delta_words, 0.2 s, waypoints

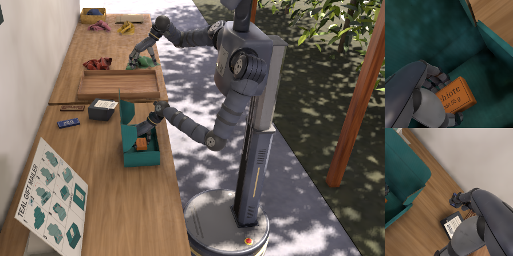R -204 697 1689, 0 100 0, -90 0 -43, 96, tips 15 -13 123, 21 105 124, 4 106 125, -13 107 121, -28 104 102. L -202 1018 1471, 0 100 0, 98 0 18, 47, tips 15 -14 124, 21 -76 125, 4 -76 126, -13 -76 122, -28 -72 109. Base. Camera 1062, 3 53 85, 100 -5 0

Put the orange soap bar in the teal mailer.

R right 1 up 1 near 1t500500500m500501500l500500500 L down 26 tipaway 0 close 14t500475495i499513498m500507498r500504499l500501500 B500500500
